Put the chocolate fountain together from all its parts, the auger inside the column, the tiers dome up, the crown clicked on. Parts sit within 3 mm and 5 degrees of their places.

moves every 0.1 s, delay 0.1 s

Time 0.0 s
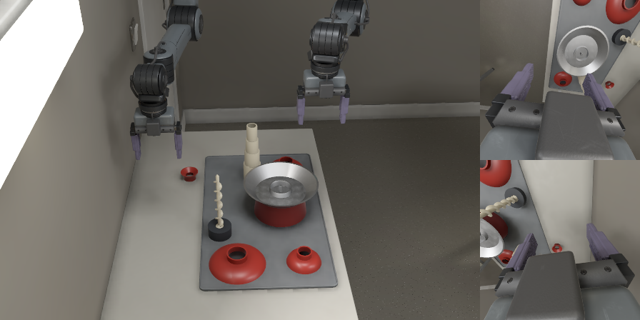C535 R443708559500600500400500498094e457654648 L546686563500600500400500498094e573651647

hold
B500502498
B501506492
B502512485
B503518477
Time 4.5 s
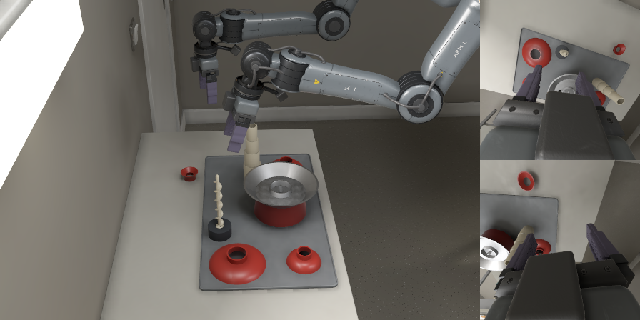C535 R471708641500600500473500596094e561654650 L487689544465593496489500599050e595654532

L481506504499507517500
L482507505499507517500
L484507504500507516500
L490504502500504510500
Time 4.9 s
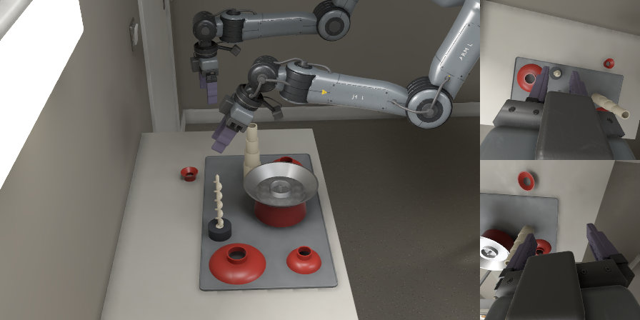C535 R471708641500600500473500596094e561654650 L479692546442582500500500600039e600656529

hold
hold
hold
R500501500 L501501500
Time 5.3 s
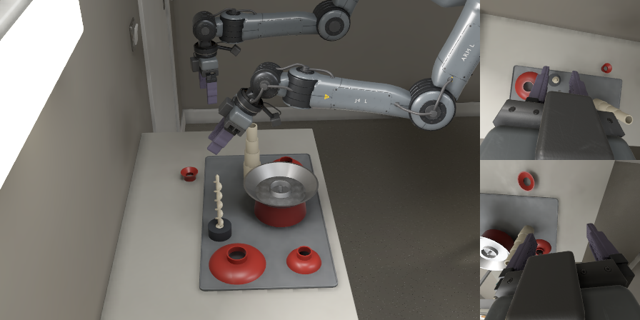C535 R471708641500600500473500596094e561654650 L479692546440580500501500600039e600656529

R500505500e500505500 L500506500e500505501
R500513500e500513500 L500513500e500513501
R501520500e500519500 L500520500e500519500
R501524500e500521500 L500524500e500521500
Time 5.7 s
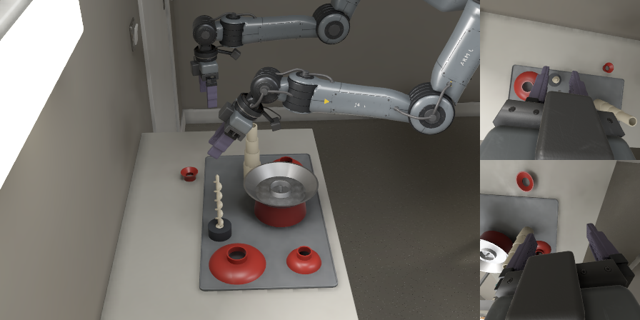C535 R471714641500600500473500596094e561658650 L479698546440580500501500600039e600661529

R500524500e500521500 L500524500e500521500
R500520500e500520500 L500519500e500521500
R500513500e500519500 L500512500e500519500
L500505500e500510500
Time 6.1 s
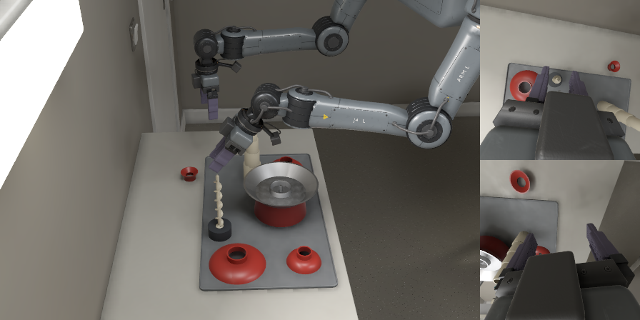C535 R471722641500600500473500596094e561668650 L479707546440580500501500600039e600670529

Le500502500
hold
hold
R500500500
L500503500
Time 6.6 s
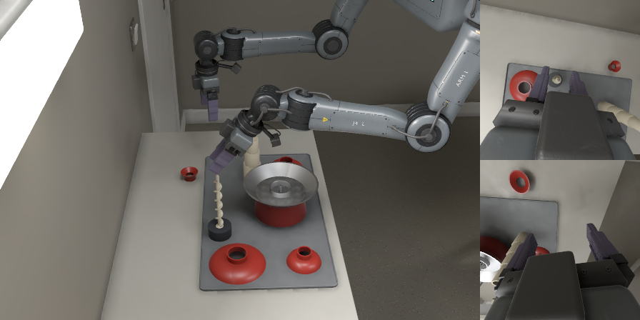C535 R471722641500600500473500596094e561668650 L479707546440580500501500600039e600670529

L500510500
L501517501
L501519501501501500500
L501516501
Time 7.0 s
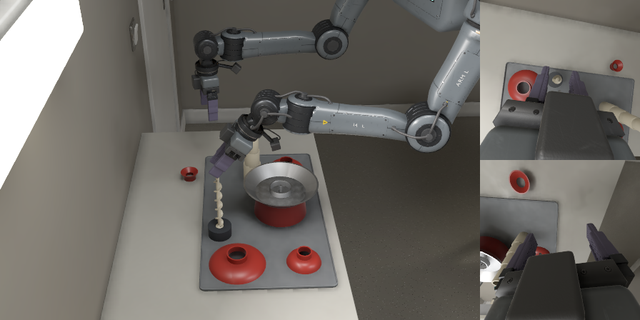C535 R471722641500600500473500596094e561668650 L479712547440580501501500600039e601671530

L500508500500500500500
hold
L500500500
hold
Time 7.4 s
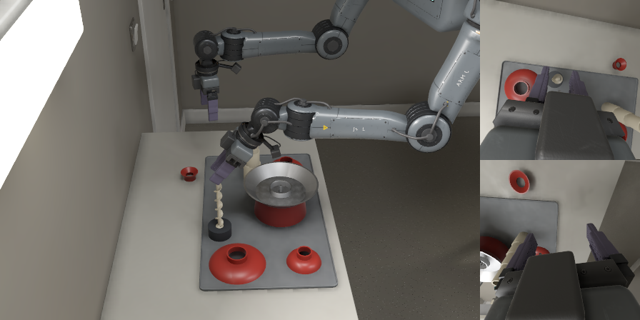C535 R471722641500600500473500596094e561668650 L479715547440580501502500600039e601671530

hold
L500500500500500500460
hold
hold
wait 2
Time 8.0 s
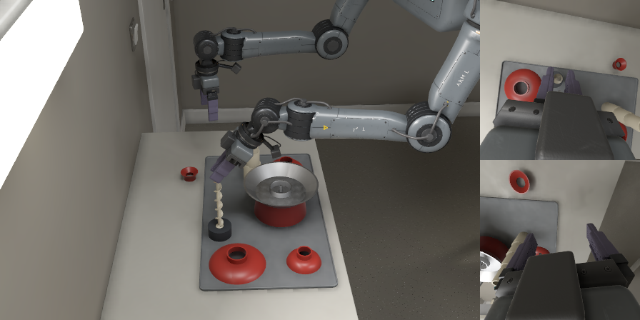C535 R471722641500600500473500596094e561668650 L479715547440580501502500600008e601671530

hold
hold
L500490500
L500477500
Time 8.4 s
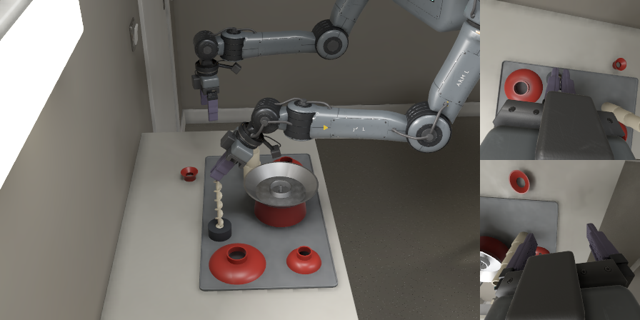C535 R471722641500600500473500596094e561668650 L479714547440580501502500600007e601671530

L501466501
L503459502
L511456506
L520458510
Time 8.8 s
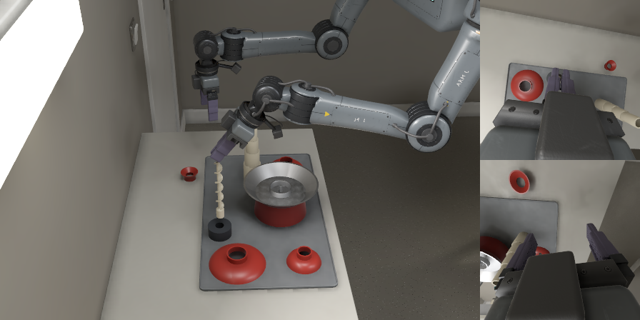C535 R471722641500600500473500596094e561668650 L481696548440580501502500600007e601671530

L529467515500501500500
L537476519
L542486522
L544495523
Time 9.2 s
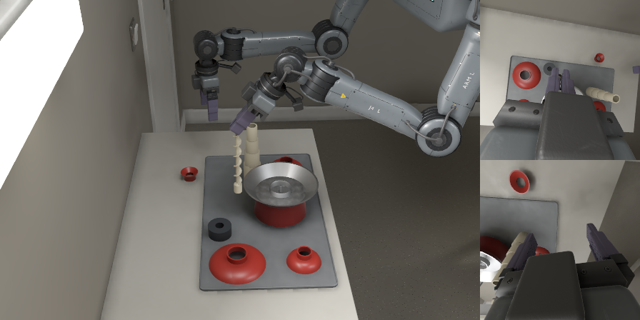C535 R471722641500600500473500596094e561668650 L497684556439580502502500600007e609673524

L545502524
L545507524
L540509520500501499500
L532510516
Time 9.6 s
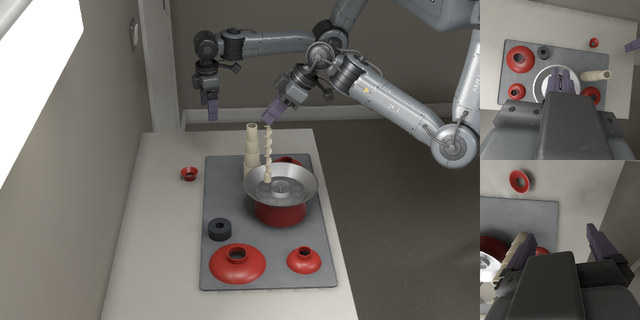C535 R471722641500600500473500596094e561668650 L517687567440580502503500600007e612669507

L520508511
hold
L501501501
hold
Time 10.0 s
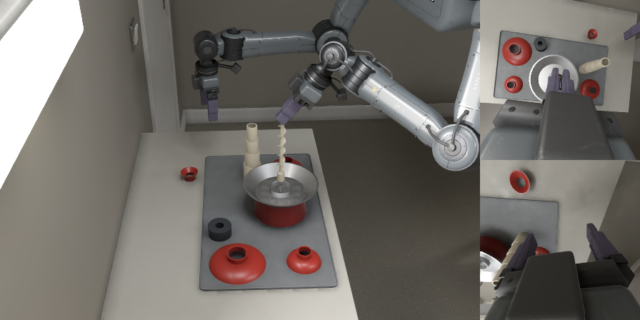C535 R471722641500600500473500596094e561668650 L521688569440580502503500600007e611667502

hold
L500505499
L501511500500499500500
L501512500
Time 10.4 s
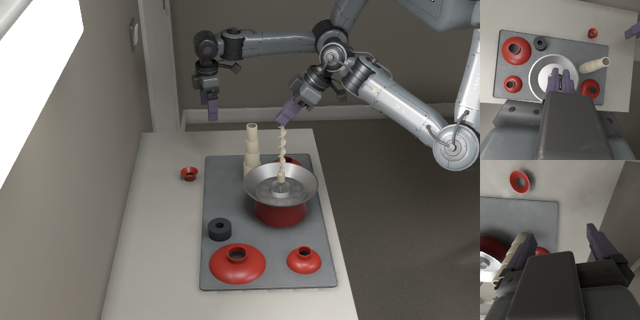C535 R471722641500600500473500596094e561668650 L521691569440580502503500600007e611666501

L499510499
L500510500
L500510500
L500510500
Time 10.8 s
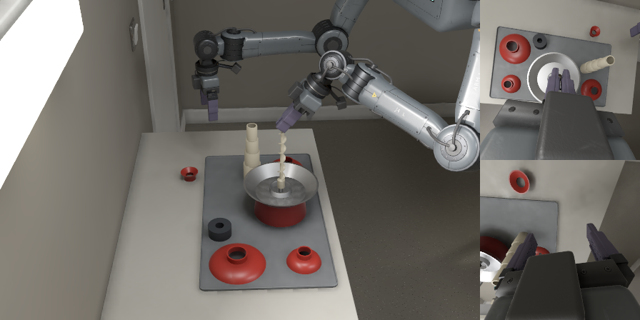C535 R471722641500600500473500596094e561668650 L521696569440580501502500600007e611666500

L500511500
L500508500
hold
hold
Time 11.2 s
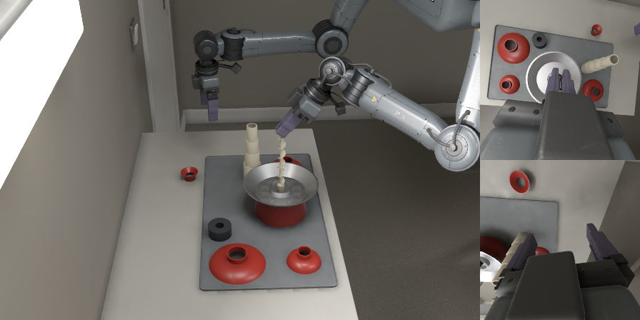C535 R471722641500600500473500596094e561668650 L521698569440580502502500600007e612666500

L501502500
L501502500500500500540
L501502500500500500540
L500502500500499500540
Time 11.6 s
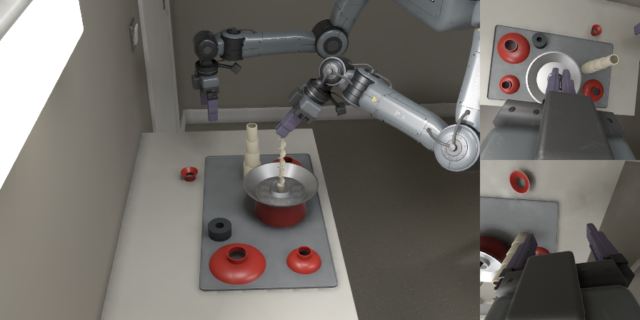C535 R471722641500600500473500596094e561668650 L521698569440580502502500600007e612666499

L500502500500500500540
L500502500500500500540
L501500501500500500540
L500499500500500500526
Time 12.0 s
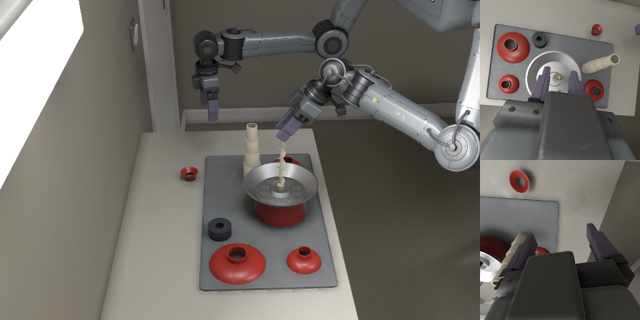C535 R471722641500600500473500596094e561668650 L521699569440580501502500600050e611666499

L500499500
hold
L509498500
L521495500
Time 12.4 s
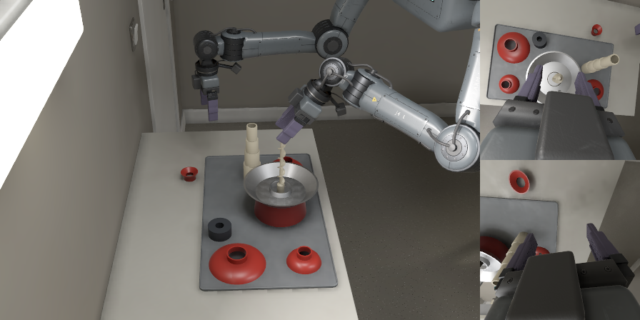C535 R471722641500600500473500596094e561668650 L523698569440580502502499600061e611665498

L519488508500503502500
L508478520500508506500
L493476531501512508500
L479481537501513509500e484501514
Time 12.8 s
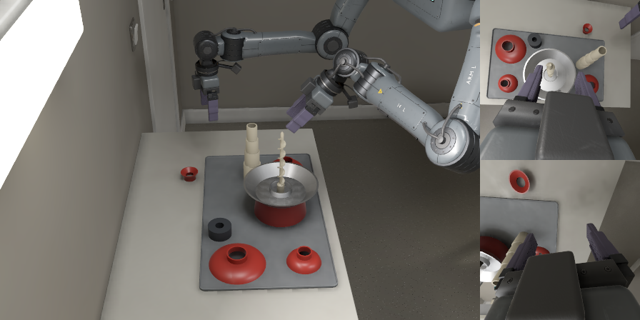C535 R471722641500600500473500596094e561668650 L525689579433574510515500599061e602659492

L473491542502514510500
L468497541503514510500
L469508538504514510500
L470518536504514510500
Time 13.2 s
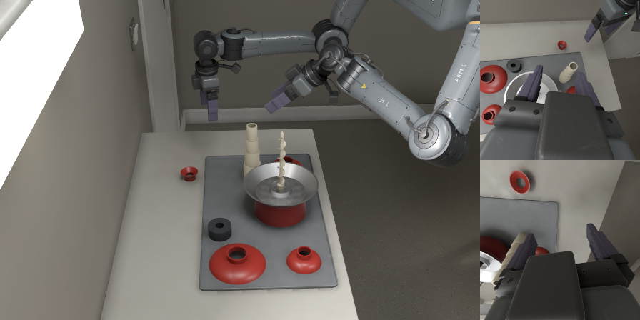C535 R471722641500600500473500596094e561668650 L513689595427563526533500594061e597662502

L474527531504515510500
L479534527505515509500
L485535520505513508500e493501509
L491531514504510507500e495500507
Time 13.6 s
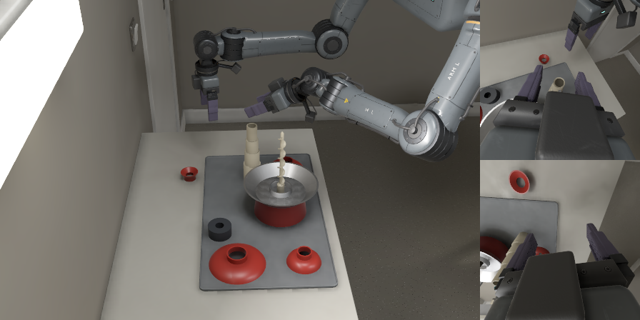C535 R471722641500600500473500596094e561668650 L503702607427551545552500585061e593662507

L496521507503506504500
L499509502
L500503500500501500500
hold
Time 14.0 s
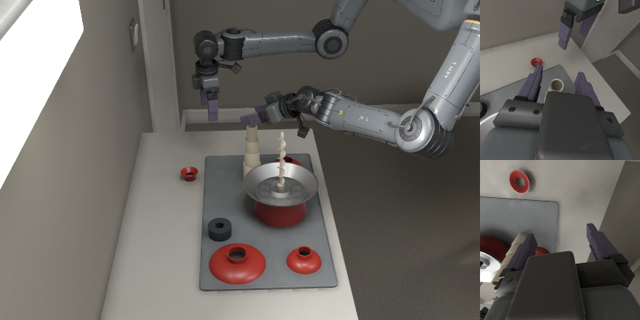C535 R471722641500600500473500596094e561668650 L502708609428547551557500582061e593662509

hold
L500508499
L500520499
L500526500
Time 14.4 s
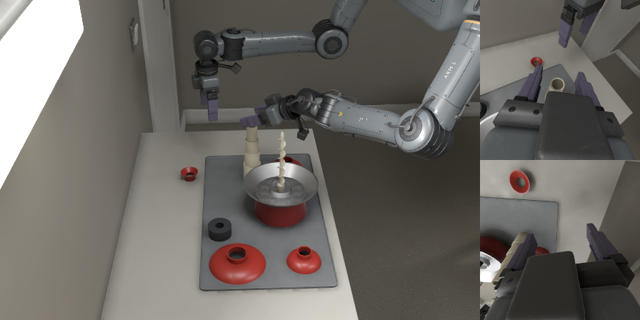C535 R471722641500600500473500596094e561668650 L502713608428547551557500582061e593663510

L500524500
L500516500
hold
hold
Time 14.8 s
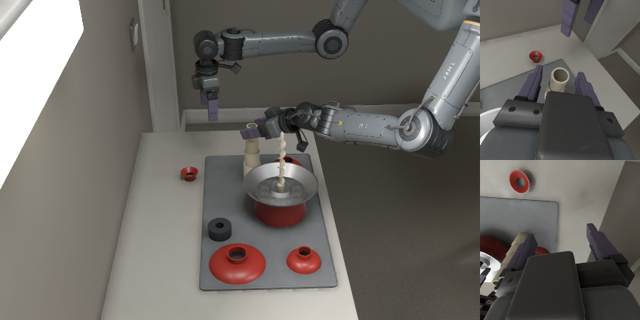C535 R471722641500600500473500596094e561668650 L502719609428547551557500582061e594664513

L500500500500500500460
L500500500500500500460
L501500500500500500460
hold
L500500500500500500460
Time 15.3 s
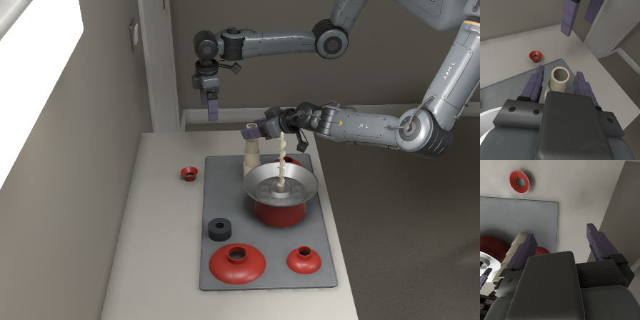C535 R471722641500600500473500596094e561668650 L502719608428547551557500582042e594664513

L500500500500500500460
L500500500500500500490
L500500500500500500490
L500499500500500500490
L500488500
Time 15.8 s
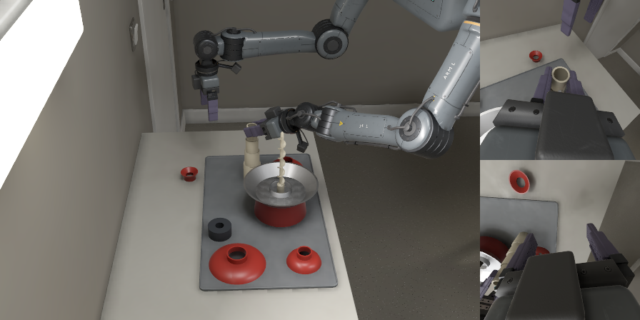C535 R471722641500600500473500596094e561668650 L502719608428547551557500582030e594664513

L500472500500501500500e495494487
L499459499500502500500e492491482
L500451498501503501500e493489481
L502449497501504501500
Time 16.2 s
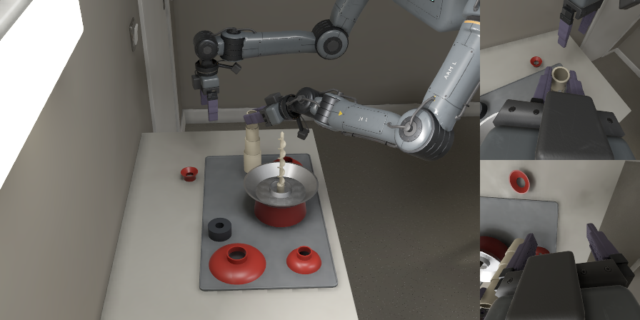C535 R471722641500600500473500596094e561668650 L502703608429547552559500580030e592661505

L503449496500504500500
L503449494500503500500
L504449491501503501500e492486481
L505451488501503501500e492483479
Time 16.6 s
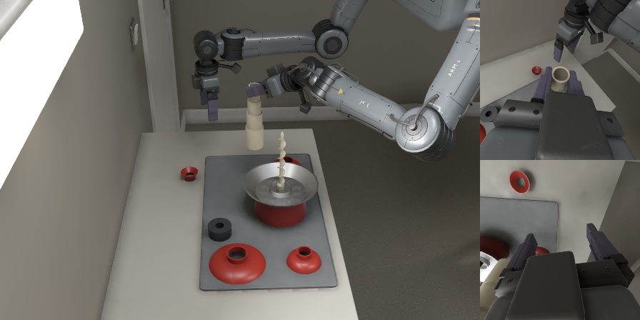C535 R471722641500600500473500596094e561668650 L504680605432547556564500577030e589655497

L506451485500504500500
L509453481500504500500
L511457476500503500500
L513462471500503500500
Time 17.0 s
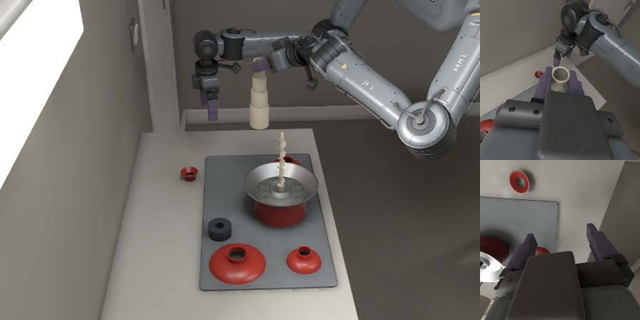C535 R471722641500600500473500596094e561668650 L509660597435548559568500574030e587647487

L515467466500504501500
L518477461501504500500e520475462
L520487457501503500500e531475460
L518495460500503500500
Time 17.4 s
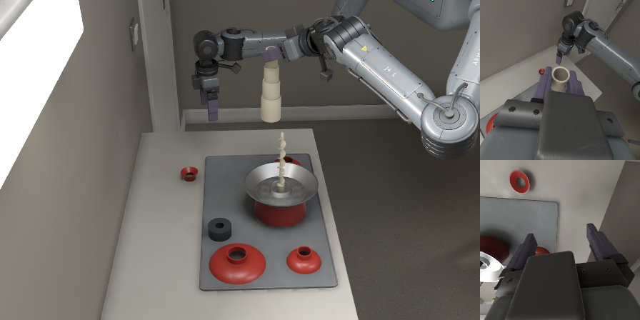C535 R471722641500600500473500596094e561668650 L517649580438547563571500570030e596636471

L515502467500503500500
L509504479
L504502492
hold
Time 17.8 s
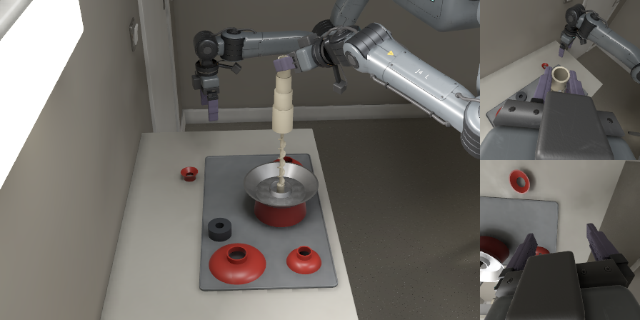C535 R471722641500600500473500596094e561668650 L522650570440547565573500568030e606632464

hold
L499511499
L499524499
L500534500
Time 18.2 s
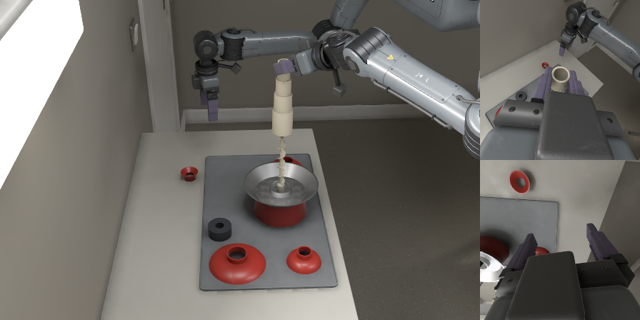C535 R471722641500600500473500596094e561668650 L521655570440547565573500568030e608634465

L500540500
L500545500
L500548500
L500550500
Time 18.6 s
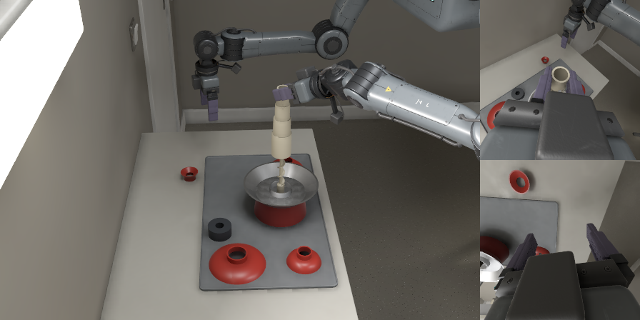C535 R471722641500600500473500596094e561668650 L521678570440547565573500568030e614642469

L500549499e508514510
L501541499e505510508
L500532499e503509507
L500523500e502507506
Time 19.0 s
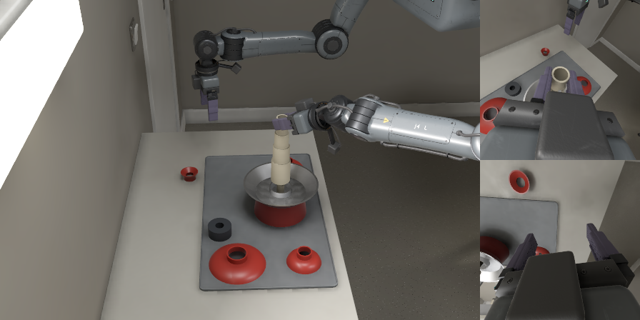C535 R471722641500600500473500596094e561668650 L521693570440547565573500568030e617647473

L500515500
L500513500
L500513500
L500507500
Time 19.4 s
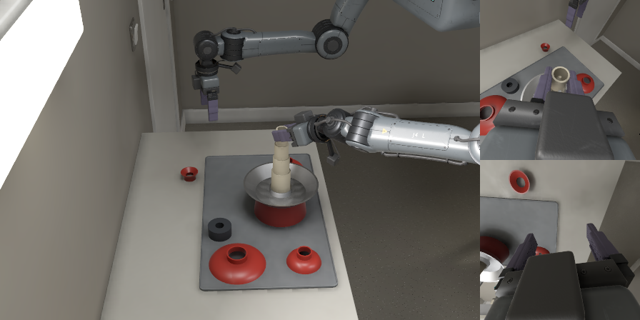C535 R471722641500600500473500596094e561668650 L521700570440547565573500568030e617649475

hold
L500501499
hold
L500501500500500500540
L500501500500500500540
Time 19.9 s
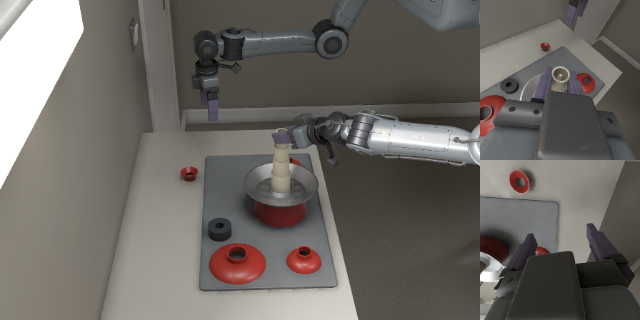C535 R471722641500600500473500596094e561668650 L521700570440547565573500568030e617649475

L500501500500500500540
L500501500500500500540
hold
hold
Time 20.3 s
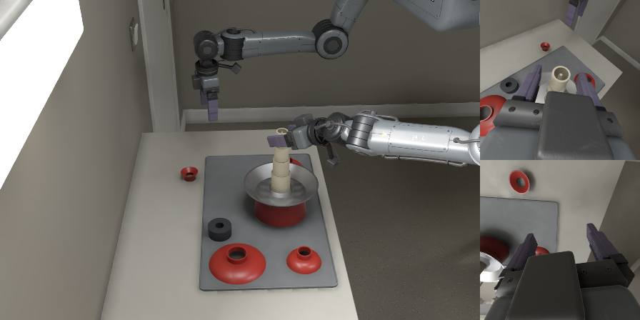C535 R471722641500600500473500596094e561668650 L521701570440547565573500568070e617650475

hold
hold
L501499499
L509497491
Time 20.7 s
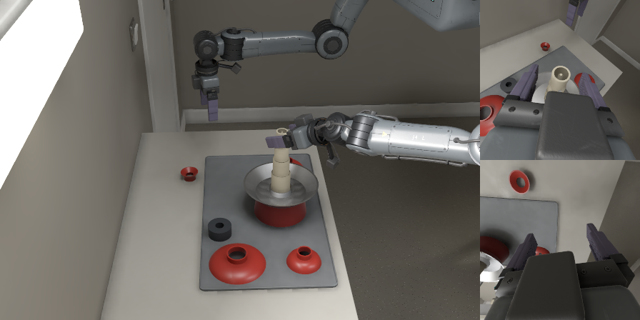C535 R471722641500600500473500596094e561668650 L522700569440547565573500568077e617649475

L516497480500499500500
L518502469499494499500
L514507462498489498500
L505514457497486497500
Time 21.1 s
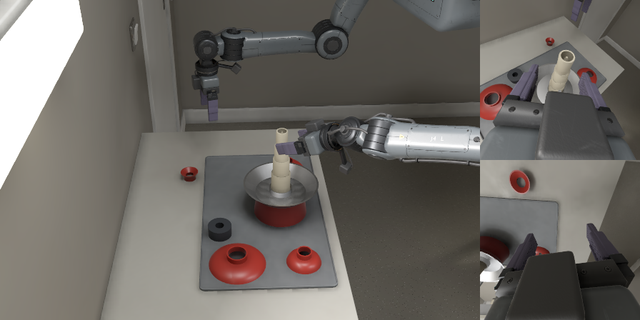C535 R471722641500600500473500596094e561668650 L529702555434550556565500576077e627644468

L495520454497484496500
L487523457498483496500e505499499
L480526460498483496500
L474527464497483496500
